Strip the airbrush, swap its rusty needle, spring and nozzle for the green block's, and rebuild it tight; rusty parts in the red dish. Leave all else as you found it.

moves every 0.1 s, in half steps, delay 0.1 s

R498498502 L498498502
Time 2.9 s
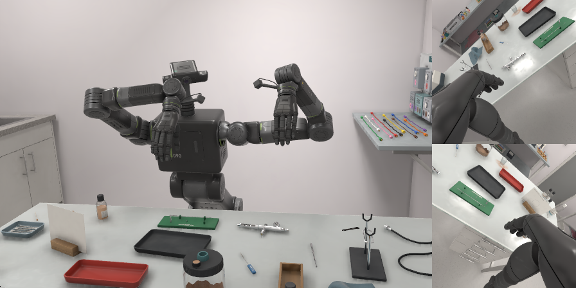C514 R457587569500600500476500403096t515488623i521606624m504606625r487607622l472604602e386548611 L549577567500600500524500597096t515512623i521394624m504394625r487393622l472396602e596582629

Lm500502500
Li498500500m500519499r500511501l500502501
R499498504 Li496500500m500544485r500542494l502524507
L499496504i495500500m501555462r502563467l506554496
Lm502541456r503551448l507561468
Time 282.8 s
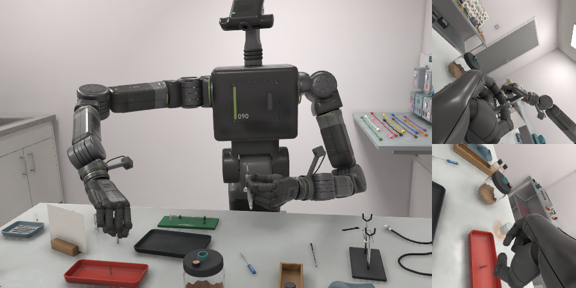C514 R439603451497595470573481434006t518532607i518562608m506544574r490540566l478539559e403539550 L513584483404482521522498598000t518465606i519446608m507455563r490457556l478458551e604615560

R561442534456474515500e481486546
R567446538458474514500
R565454539462476513500
R561462534465480511500
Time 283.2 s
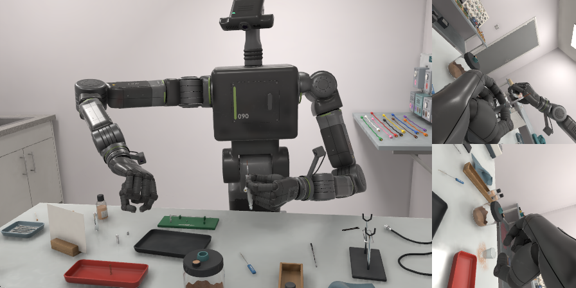C514 R451591457496582442586473456006t518532607i518562608m506544574r490540566l478539559e398536559 L513584482404482521522498598000t518465606i519446608m507455563r490457556l478458551e604615560

R560468532467482510500
R562472531469482509500
R563476533469482509500
R564476535468482512500
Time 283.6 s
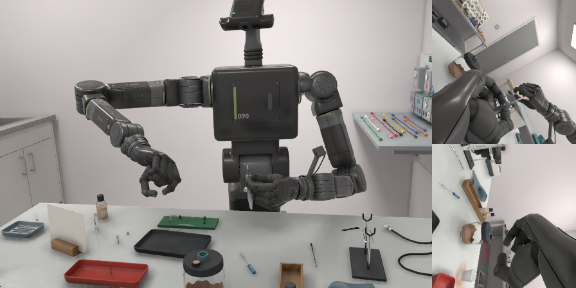C514 R464584463500566425592471474006t518532607i518562608m506544574r490540566l478539559e397537564 L513584482404482521522498598000t518465606i519446608m507455563r490457556l478458551e604615560

R571476536466480513500
R579476539462478513500
R587480542460476513500
R593482546458476514500
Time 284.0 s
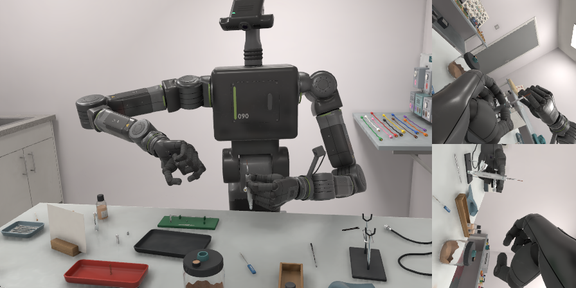C514 R479579470507545411597476495006t518532607i518562608m506544574r490540566l478539559e396549566 L513584483404482521522499598000t518465606i519446608m507455563r490457556l478458551e604615560

R598484548456476515500
R601488549456476515500
R601492549458476514500
R595496547462478513500
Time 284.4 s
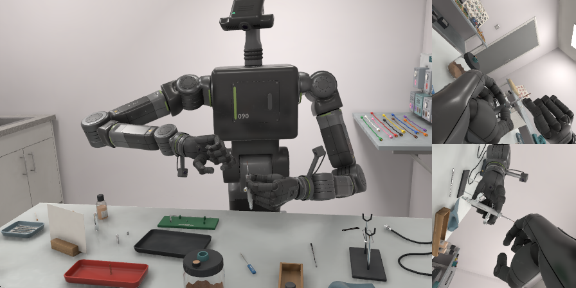C514 R500575480520518404598488518006t518532607i518562608m506544574r490540566l478539559e400563564 L513584483404482521522499598000t518465606i519446608m507455563r490457556l478458551e604615560

R578498538469482509500
R554498524479488507500
R530498513489492505500
R511500506496496502500
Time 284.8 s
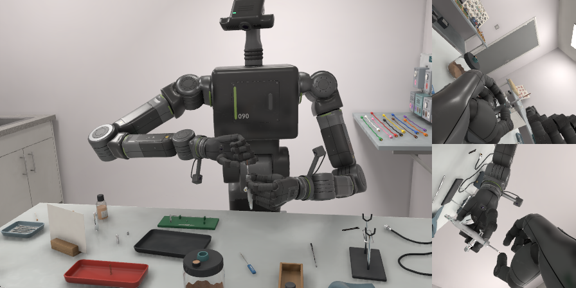C514 R514574487529501404596499529006t518532607i518562608m506544574r490540566l478539559e407574559 L514584483404482521522499598000t518465606i519446608m507455563r490457556l478458551e604615560

hold
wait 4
R502500499
hold
hold
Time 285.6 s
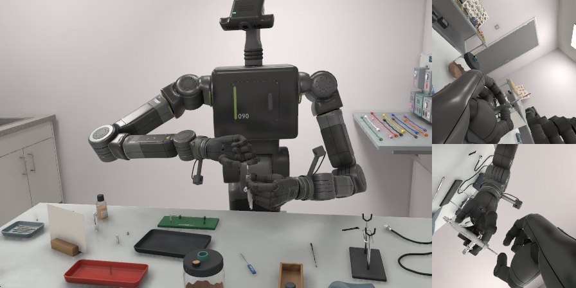C514 R514574487531500405595499531006t518532607i518562608m506544574r490540566l478539559e407574559 L513584483404482521522499598000t518465606i519446608m507455563r490457556l478458551e604615560

R501500497501500497500
R503500492
R505500487502500495500
R508498483503500492500
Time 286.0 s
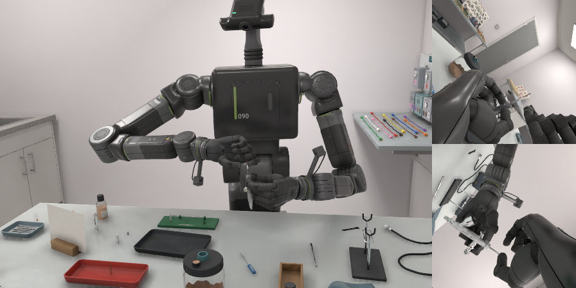C514 R515575486531500405595498531006t518532607i518562608m506544574r490540566l478539559e407575559 L513584483404482521522499598000t518465606i519446608m507455563r490457556l478458551e604615560

R508498483
R508498483501500497500
R508498488
R505498491
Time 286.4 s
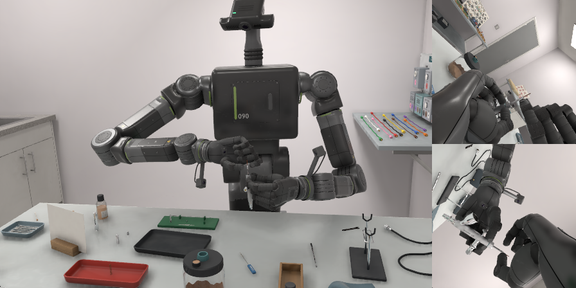C514 R516575482531501405595494531006t518532607i518562608m506544574r490540566l478539559e410577557 L513584483404482521522498598000t518465606i519446608m507455563r490457556l478458551e604615560

hold
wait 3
Rt499503500i500497500
Rt500505500i501494500
hold
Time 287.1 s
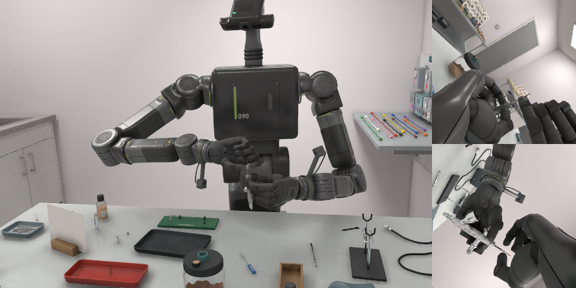C514 R516575481531501405595494531005t518533607i518561608m506544574r490540566l478539559e410577556 L513584483404482521522498598000t518465606i519446608m507455563r490457556l478458551e604615560

Ri501494500
Rt500501500i501494500
Ri500495499
Rt500502500
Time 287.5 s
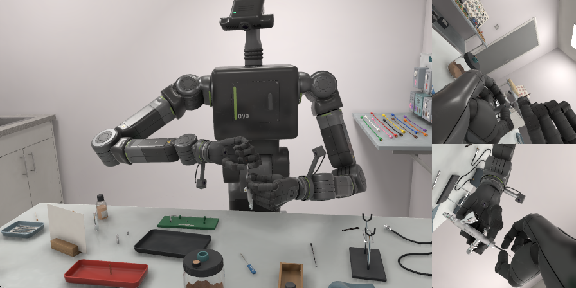C514 R516575481531501405595494531000t518537607i519554609m506544574r490540566l478539559e410577556 L513584483404482521522498598000t518465606i519446608m507455563r490457556l478458551e604615560

Rt500504500
Rt500504500
Rt500500499
Rt500502497i501496497m500500498r500500499l501500499
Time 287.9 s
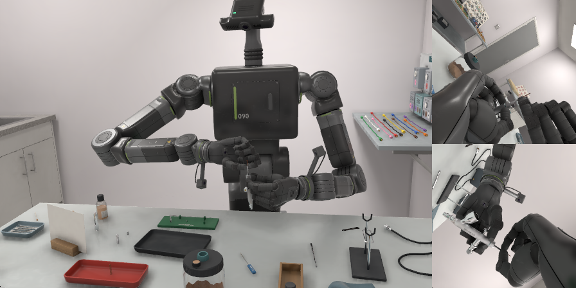C514 R516575481531501405595494531000t518539607i519552608m506544574r490540566l478539559e410577556 L513584483404482521522498598000t518465606i519446608m507455563r490457556l478458551e604615560

Rt500504497i501494497m500500497r500500497l501500497
Ri501495497m500500497
Rm500500497r500500497
Rm500500497r500500497l501500498
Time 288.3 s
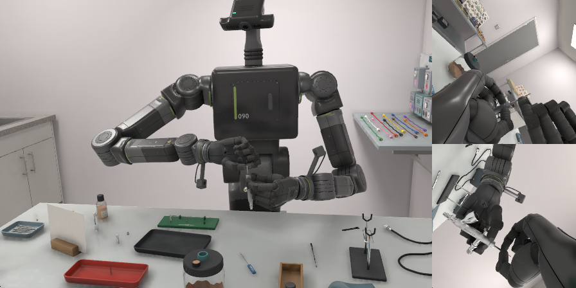C514 R516575481531501405595494531000t517538606i519551608m507544572r490540564l479539557e410577556 L513584483404482521522498598000t518465606i519446608m507455563r490457556l478458551e604615560

Rm500500497l501501498
Rm500500497r500500497l500500498
Rm500500497r500500497l500500498
hold
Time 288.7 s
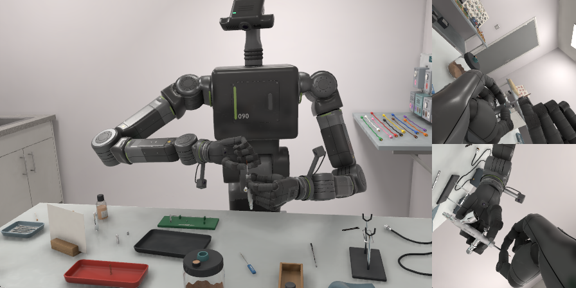C514 R516575481531501405595494531000t517538606i519552608m507544568r491540561l479540555e410577556 L513584483404482521522498598000t518465606i519446608m507455563r490457556l478458551e604615560

Rm500500497r500501498l500501498
hold
R501496502
R501492502m500501498r499501499l500501499
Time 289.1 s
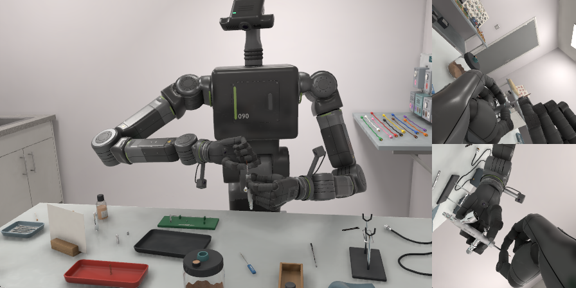C514 R516575481531501405595494531000t517538606i519552608m507544565r491541558l479540552e410577556 L513584483404482521522498598000t518465606i519445608m507455563r490457556l478458551e604615560

R501484502
R500478500
R500472500r500501499l500501499
R500468500
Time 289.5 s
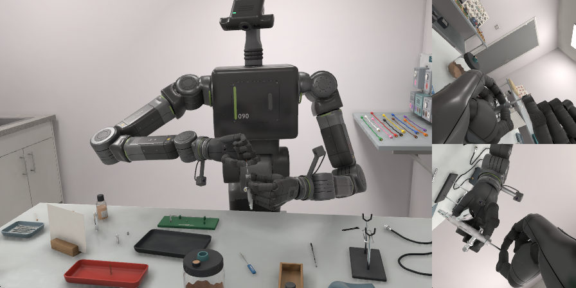C514 R516572481531501405595494531000t517538606i519552608m507545563r490541557l478541551e409575555 L513584483404482521522499598000t518465606i519446608m507455563r490457556l478458551e604615560

R500464500
R500462500
R498462501
R498464501
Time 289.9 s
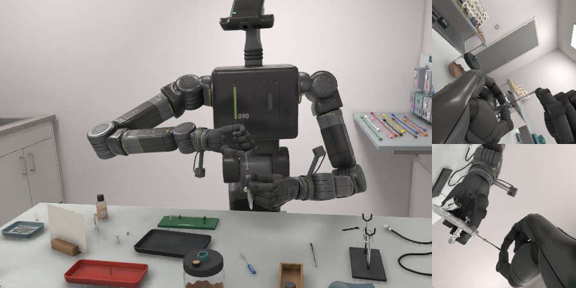C514 R516565481531501405595494531000t517538606i519552608m507545563r490542556l478542551e408569553 L513584483404482521522499598000t518465606i519446608m507455563r490457556l478458551e604615560

R500468500
R503474501
R501480502
R501488502
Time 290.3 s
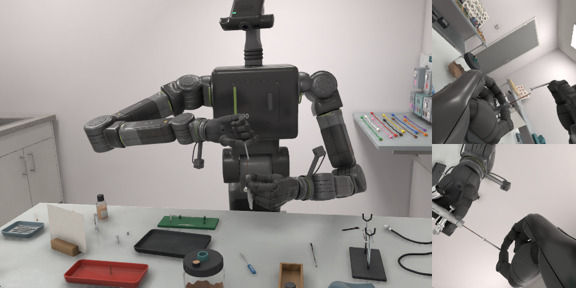C514 R515559481531501405595494531000t517539606i519551608m507545563r490542556l478542551e407564551 L513584483404482521522498598000t518465606i519446608m507455563r490457556l478458551e604615560

hold
hold
hold
hold
